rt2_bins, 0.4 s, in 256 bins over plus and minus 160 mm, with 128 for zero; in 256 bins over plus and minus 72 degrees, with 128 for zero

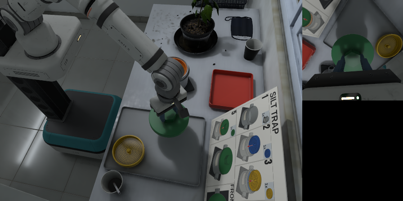R 666 -240 128, -1 1 -100, -72 -70 0, 44. Base. Camera 746 -618 819, -19 51 -84, 97 21 -9

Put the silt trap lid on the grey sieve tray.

0 130 107 85 128 128 122 174 128 128 128
